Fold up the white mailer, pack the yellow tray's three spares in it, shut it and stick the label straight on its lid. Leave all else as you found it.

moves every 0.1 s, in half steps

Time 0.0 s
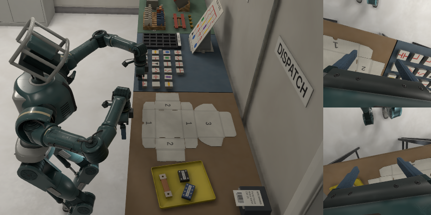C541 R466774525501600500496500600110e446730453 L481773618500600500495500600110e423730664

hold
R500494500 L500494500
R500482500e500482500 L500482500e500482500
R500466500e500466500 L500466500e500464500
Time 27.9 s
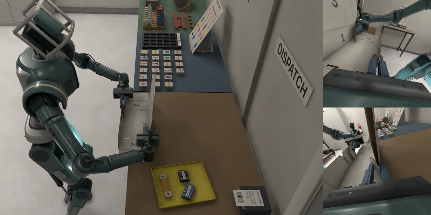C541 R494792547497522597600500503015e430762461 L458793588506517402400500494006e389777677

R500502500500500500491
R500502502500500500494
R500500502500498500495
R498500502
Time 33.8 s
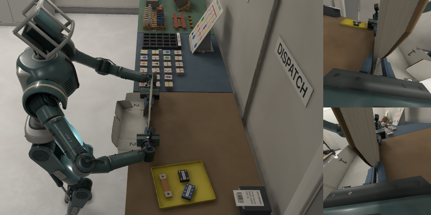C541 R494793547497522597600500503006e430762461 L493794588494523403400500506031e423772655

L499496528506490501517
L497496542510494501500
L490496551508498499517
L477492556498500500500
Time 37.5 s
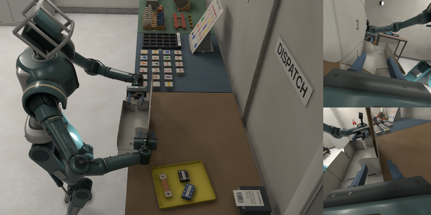C541 R492792537502530595600500498060e426757454 L475785587498503400400501502060e405781665

R464502429476500499509
R445502423472500501500
R430500427471500503500
R419502440473498503500
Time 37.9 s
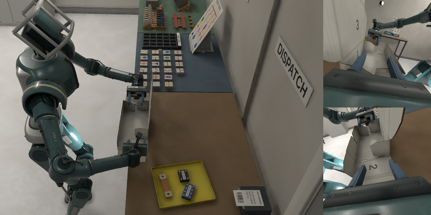C541 R478792521503549587600500497065e415745442 L475785587498503400400501502060e405781665

R411504457480498502500
R402502478488498501500
R398502494
R399502500498500500500
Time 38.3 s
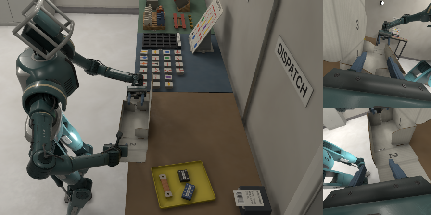C541 R456793517502556583600500498065e401730435 L475785587498503400400501502060e405781665

R408502513
R425502539
R459502551506498503500
R504500547510498501500
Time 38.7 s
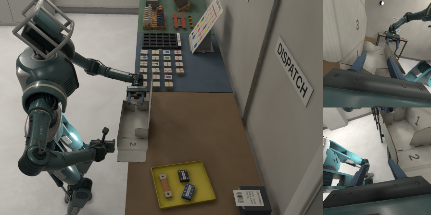C541 R443793525502555584600500498065e396724434 L475785587498503400400501502060e405781665

R538500535512500499500
R558500521510500499500
R562502522514500500500
R554502535522500501500 L500512502502500502500
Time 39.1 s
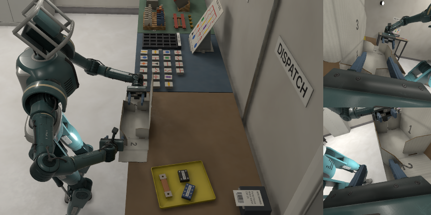C541 R455793531502545589600500498065e403735436 L476785586499503400400501501060e405781665

R541500547528500501500e538556523
R525500557530502500500
R510500564529506497500
R498500564528510499500
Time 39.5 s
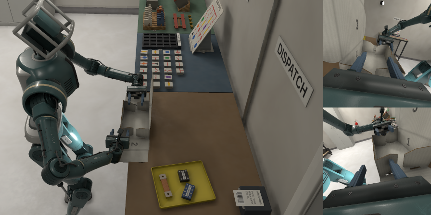C541 R459793544504524597600500496065e409747441 L476785586499503400400501501060e405780665

R494500548522510501500
R495502522
hold
hold
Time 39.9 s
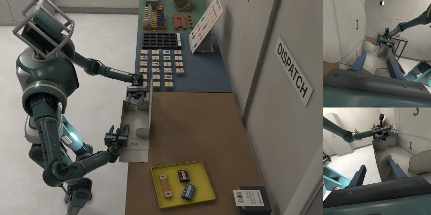C541 R458793548508517598600500492065e409753443 L476785586498503400400500502060e405780665

R500500500500500500460
R500500500500500500460
R500500500500498500460
R500502500500498500460
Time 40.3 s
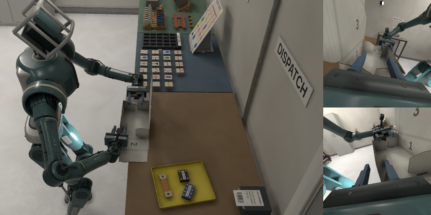C541 R458793548507517598600500493037e409753443 L475785587498503400400500502060e405780665

R502502500500500500460
R500500500500500500467
R500500500
hold
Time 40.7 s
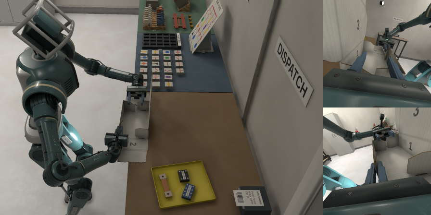C541 R458793548507517598600500493007e409753443 L475785587498503400400500502060e405780665

hold
hold
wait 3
Re486516502
Re477528505
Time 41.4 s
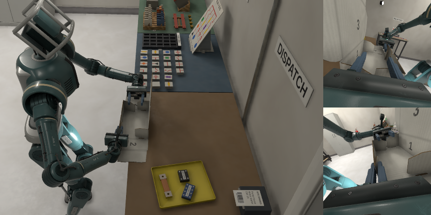C541 R458793548507517598600500493006e407755443 L475785587498503400400500502060e405780665

Re475530507
Re475530509
Re474532511
Re474534513
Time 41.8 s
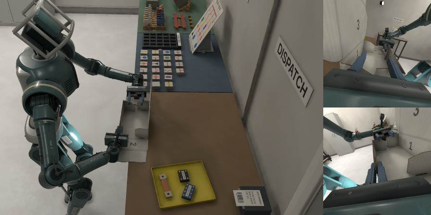C541 R458793548507518598600500493006e402761445 L475785587498503400400500502060e405780665

Re472536515
Re476532515
hold
hold
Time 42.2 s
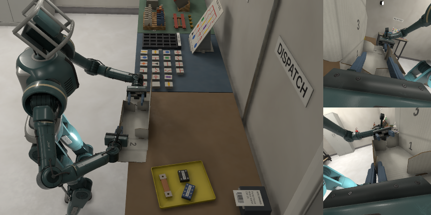C541 R458793548507518598600500493006e398767448 L475785587498503400400500502060e405780665

hold
R502500500500500500516
hold
hold
hold
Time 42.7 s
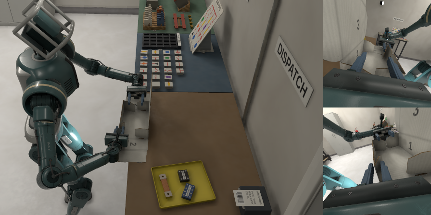C541 R458793548507518598600500493022e398767448 L475785587498503400400500502060e405780665

hold
hold
R500500496500498500512 L502514502
R499496488500492500500 L502518502
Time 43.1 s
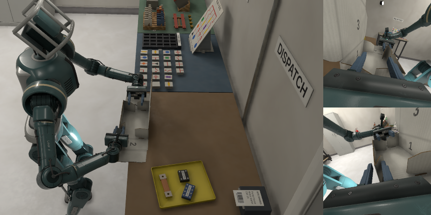C541 R458793547506518598600500494029e398767448 L475785587498503400400500502059e405780665

R501496476496492500523 L502520502
R506498468488496501500
R504502454486500496500
R499504439489502489500
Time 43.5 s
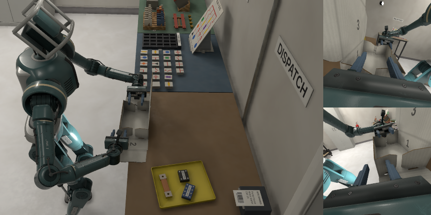C541 R458792539504525597600497496048e398761444 L476785587498503400400501502059e405780664

R492504435494506479488e466446468
R487504440498512468500e460434465
R482506445501516462483e459430469
R482508451500518466500e460444479
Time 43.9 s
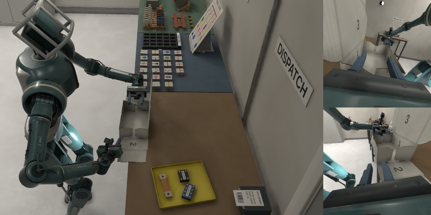C541 R455793525520524595596473487026e390747437 L476785587498503400400501502059e406780664

R481510457501518472500e453468488
R481510459503518474500e432500500
R479510455501520474488e401528516
R475516443502530468500e369546536
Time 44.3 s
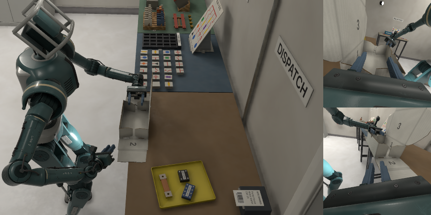C541 R450795516538516591585454472014e374746437 L476785587498503400400501502059e405780664

R476530433502538464489e358562561
R494550437502540468500e381590586
R518562454501534474495e423608601
R540556483496520479500e479604588
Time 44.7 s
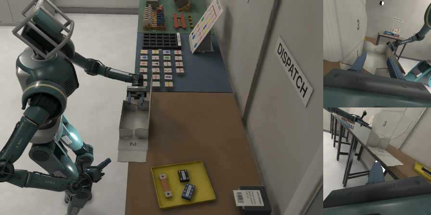C541 R450806504564504577561437452000e350764455 L476785587498503400400501502059e406781664

R559542509490508483500e521586563
R567524530490500487500e543570544
R564504540491494491500e547550528
R543480529481490492500e535512494
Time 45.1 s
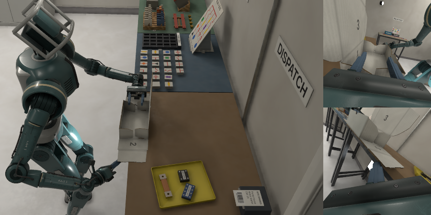C541 R463809510563503578555428458000e357780466 L476785587498503400400501502059e405780664

R521464513469490490500e519474460
R510458503459490493500
R514460502452488496500
R530462504452488500500
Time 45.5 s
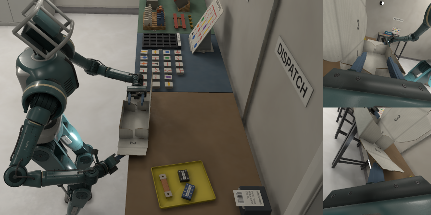C541 R466800511557526578554416489000e363769452 L476785587498503400400501502059e406780664

R543466507455488505500
R555470511463486504500
R563474512470484500500
R555470513471480490500
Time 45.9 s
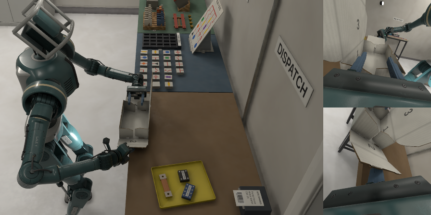C541 R478793513548548573553417518000e386749437 L476785587498503400400501502059e405780664

R538462519470474480500
R521464523471472472500
R511470526472472468510
R507474529474470469500
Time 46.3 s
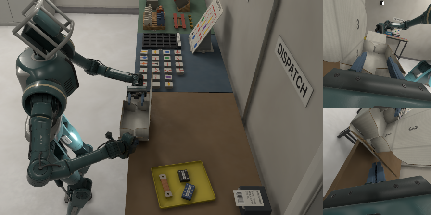C541 R482786518544555572529416547006e396745437 L476785587498503400400501502059e405780664

R506476533474470469521
R507478541475474473500
R506482549480478479518
R505490555485486488500
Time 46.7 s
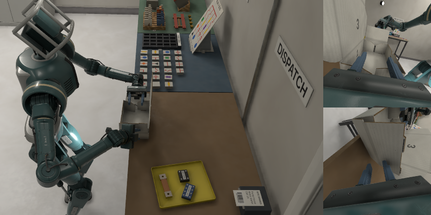C541 R483781527541559569503423564035e402750440 L476785587498503400400501502059e405780664

R503500555491494495500
R504502535494500499500
R502502514
hold
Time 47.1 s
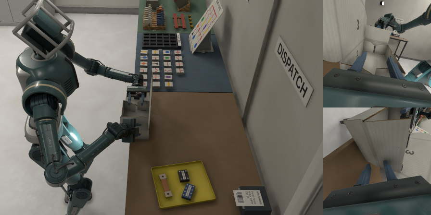C541 R483781533541561567502426567036e407756444 L476785586498503400400501502059e405780664

hold
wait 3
R504504500
hold
hold
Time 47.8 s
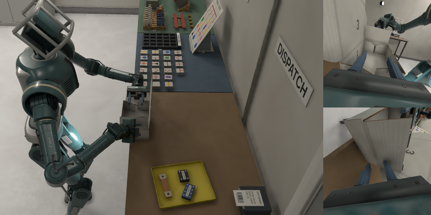C541 R483781533541561567502426567036e407757444 L476785586498503400400501502059e405780664

R501512522494498499513
R501522542486498498524
R502526547474504495500
R501524540465508490513
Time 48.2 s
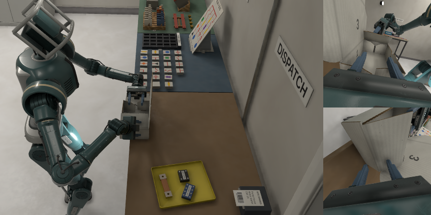C541 R484785539543567560501433574057e413762450 L476785586498503400400501502059e405780664

R501526528457508487500
R502528516451508486492
R503532506449506490500
R502536500449504492488
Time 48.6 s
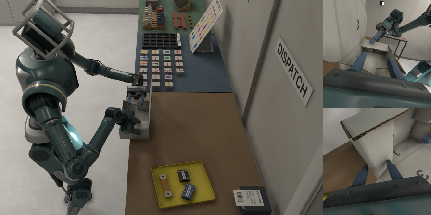C541 R483790543553579532500462592053e423769461 L476785586498503400400501502060e405780664

R503540494446502493500
R501542492448502496490
R503526490464502496485
R503510490482500496478
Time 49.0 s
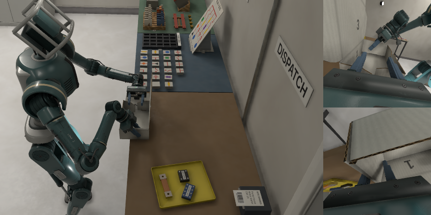C541 R483797542557582503501495600030e431771471 L476785586498503400400500502060e405781664

R503502490492500499500e509488495
R503498494496500502490e511482491
R502494500498500500492e509488495
R502494500500500500493
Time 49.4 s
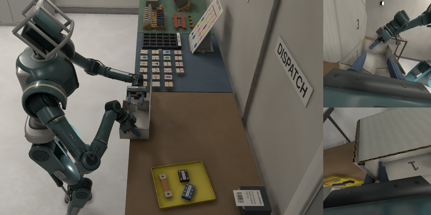C541 R484797539558582499501501600009e433768469 L476785587498503400400500502060e405780664

R502496504502500500495
R502496504502500500495
hold
hold
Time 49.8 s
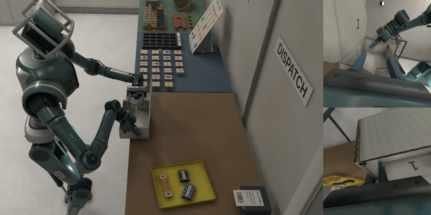C541 R483796540558582498501501600008e433768470 L476785587498503400400500502060e405780664

hold
R504510500500500500507
R506520499498500502500
R504524498494500501500
R504526498490502501507e507498507
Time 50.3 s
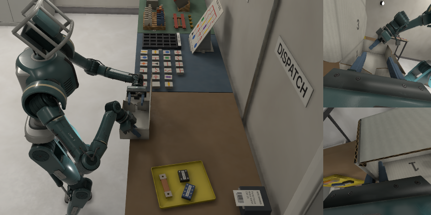C541 R484797539558581499500502600010e433768469 L476785586498503400400500502060e406780664

R504530498e511494505
R504528498494502503507e509496505
Re505500507
hold
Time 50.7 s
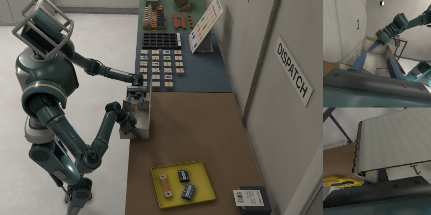C541 R484799539557582497500504600010e434766469 L476785586498503400400500502059e406780664

R504520500
hold
R504520500496502500504
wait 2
R506526499494502499500
R508532499
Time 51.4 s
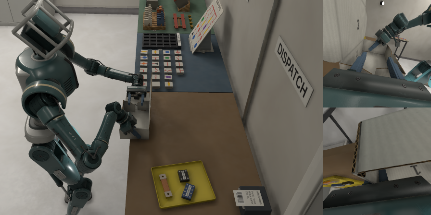C541 R484800539557582497500503600010e434766469 L476785586498503400400500502059e406780664

hold
R508532499494502499510
R506532499494502499504
hold
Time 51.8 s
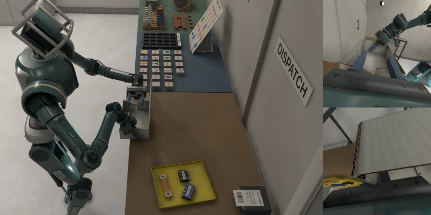C541 R484800539557582497500504600014e434766469 L476785586498503400400500502059e406780664

R508528499
hold
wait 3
R508522499
R508516499496504498486
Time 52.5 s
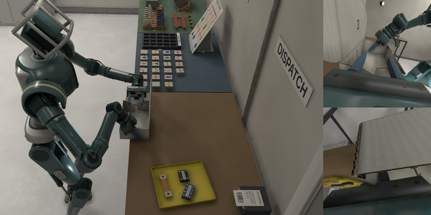C541 R484800539556583497499505600014e435766469 L476785586498503400400500502059e406780664

hold
hold
hold
hold
hold
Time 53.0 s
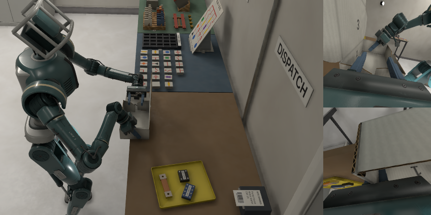C541 R484800539555583498500503600009e434766469 L476785586498503400400500502059e405780664

R508504499497502496507
R506494499499500494500
R506498499
R504508499495500495500
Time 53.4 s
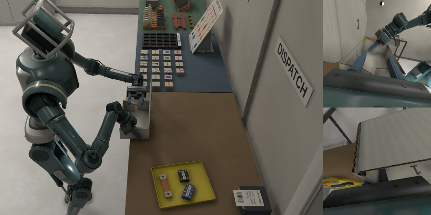C541 R484799539556583498500502600009e434766469 L476785586498503400400500502059e405781664

R504514497492502497500
R506516499
hold
R506518497
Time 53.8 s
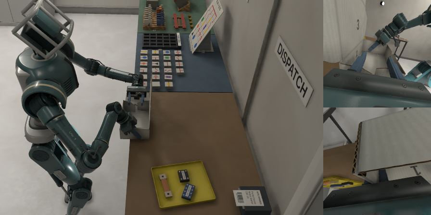C541 R484800539556583498499503600010e434766469 L476785586498503400400500502060e405780664

hold
hold
R506516497494502497507
R506516497494502497504
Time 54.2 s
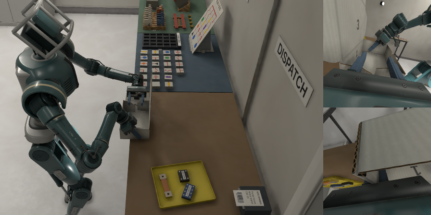C541 R484800539556583498499504600010e435766469 L476785586498503400400500502060e405780664

hold
R506522499
R508530497
R510534497
